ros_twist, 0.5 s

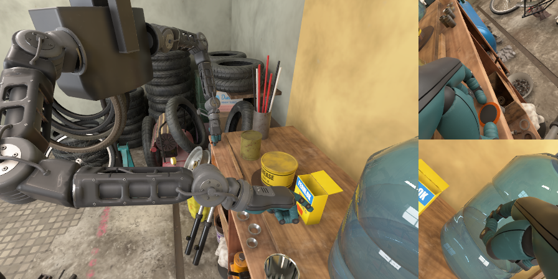R 696 -204 199, 46 7 -89, 74 53 42, 0, tips 33 78 95, 29 110 122, 6 40 64, -10 37 59. L 237 355 -5, -1 0 -100, -58 82 1, 17, tips 17 -25 106, 18 -68 107, 6 -44 67, -10 -41 59. Base. Camera 695 -572 622, -40 77 -50, 90 44 -4

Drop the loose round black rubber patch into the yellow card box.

right_twist: {linear: {x: 0.000, y: 0.000, z: 0.000}, angular: {x: 0.00, y: 0.00, z: 0.00}}
right_gripper: {position: 0.000}
right_thumb: {thumb_x: 0.000, thumb_y: 0.000, thumb_z: 0.000}
right_index: {index_x: 0.000, index_y: 0.000, index_z: 0.000}
right_middle: {middle_x: 0.000, middle_y: 0.000, middle_z: 0.000}
right_ring: {ring_x: 0.000, ring_y: 0.000, ring_z: 0.000}
left_twist: {linear: {x: 0.001, y: 0.001, z: 0.060}, angular: {x: 0.00, y: 0.00, z: 0.00}}
left_gripper: {position: 0.002}
left_thumb: {thumb_x: 0.000, thumb_y: 0.000, thumb_z: 0.000}
left_index: {index_x: 0.000, index_y: 0.003, index_z: 0.000}
left_middle: {middle_x: 0.000, middle_y: -0.002, middle_z: -0.003}
left_ring: {ring_x: -0.002, ring_y: -0.002, ring_z: -0.001}
cmd_vel: {linear: {x: 0.000, y: 0.000}, angular: {z: 0.000}}
